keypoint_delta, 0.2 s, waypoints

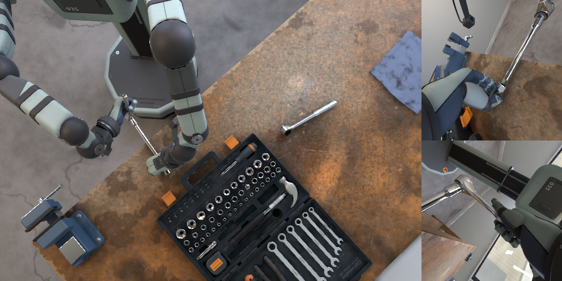R -203 892 203, 86 46 24, -33 14 93, 0, tips 53 81 66, 19 37 49, 4 36 44, -10 35 39. L -159 967 36, 6 100 -3, 93 -4 37, 15, tips 12 -26 104, 17 -55 105, 2 -53 105, -11 -50 102. Camera 984, 0 99 11, 100 0 0

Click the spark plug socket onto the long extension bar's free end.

R499500500500499500500500500t500499501i500501498m500503500r500502500 L499500501486501495514499506t501470486i500517493m501510495r501504498
